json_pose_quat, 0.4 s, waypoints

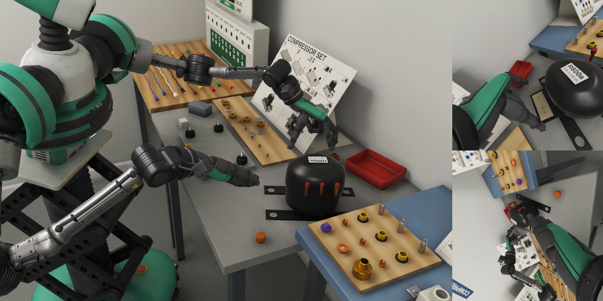R 522 -76 1053, 35 90 25, 40 9 -91, 29, tips 55 104 75, 27 143 97, 4 153 102, -17 145 98, -40 123 85. L 669 173 918, 4 -20 -98, -98 -20 0, 96, tips 21 11 124, 23 -102 125, 7 -107 125, -10 -40 70, -22 -39 62. Base. Camera 667 -755 1485, -21 81 -55, 97 25 -1
{"right": {"position": [0.522, -0.076, 1.053], "rotation": [0.740, -0.613, 0.010, -0.278], "gripper": 0.029, "thumb": [0.055, 0.104, 0.075], "index": [0.027, 0.143, 0.097], "middle": [0.004, 0.153, 0.102], "ring": [-0.017, 0.145, 0.098], "little": [-0.040, 0.123, 0.085]}, "left": {"position": [0.669, 0.173, 0.918], "rotation": [0.064, 0.771, -0.628, 0.080], "gripper": 0.096, "thumb": [0.021, 0.011, 0.124], "index": [0.023, -0.102, 0.125], "middle": [0.007, -0.107, 0.125], "ring": [-0.010, -0.040, 0.070], "little": [-0.022, -0.039, 0.062]}, "base": [0.000, 0.000, 0.000]}

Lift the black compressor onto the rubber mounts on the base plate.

{"right": {"index": [0.027, 0.143, 0.098], "middle": [0.005, 0.153, 0.102], "ring": [-0.017, 0.145, 0.097]}, "left": {"position": [0.668, 0.166, 0.896], "thumb": [0.016, 0.012, 0.123], "index": [0.023, -0.106, 0.124], "ring": [-0.010, -0.040, 0.066], "little": [-0.021, -0.039, 0.060]}}
